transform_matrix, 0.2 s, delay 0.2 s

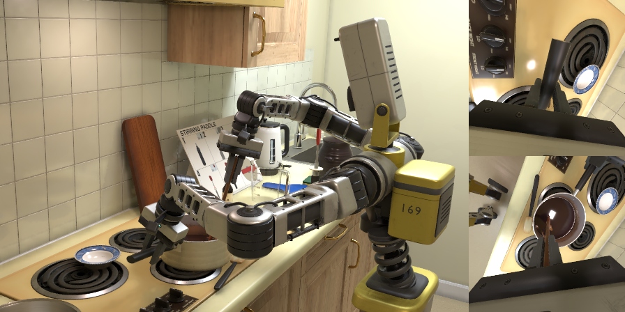R 398 154 246, 17 15 -97, 69 68 23, 9. L 465 400 93, 41 4 -91, 91 2 42, 23. Base. Camera -375 1341 673, 52 -81 -25, -83 -55 4
right matrix: -0.700 0.693 0.173 0.398 0.714 0.685 0.147 0.154 -0.017 0.226 -0.974 0.246; gripper: 0.009
left matrix: -0.038 0.909 0.414 0.465 0.999 0.024 0.039 0.400 0.025 0.415 -0.909 0.093; gripper: 0.023
base: 0.000 0.000 0.000

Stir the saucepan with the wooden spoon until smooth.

right matrix: -0.704 0.707 0.068 0.417 0.706 0.685 0.181 0.142 0.081 0.175 -0.981 0.260; gripper: 0.000
left matrix: -0.048 0.908 0.416 0.466 0.999 0.034 0.041 0.401 0.023 0.417 -0.909 0.092; gripper: 0.017
